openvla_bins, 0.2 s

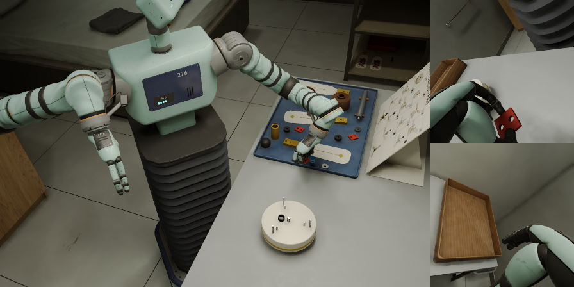R -218 70 929, 9 74 67, 37 60 -71, 81, tips 13 -10 103, 18 89 104, 3 90 105. L 305 59 1416, 13 67 73, 78 -52 34, 15, tips 14 -17 92, 15 -53 92, 5 -38 53. Base. Camera 1938, -10 -73 -67

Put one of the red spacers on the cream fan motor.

128 128 128 128 128 128 255 128 128 128 128 128 128 128 128 128 106 151 99 133 148 145 1 128 128 128 128 128 128 128 128 128 128 128 128
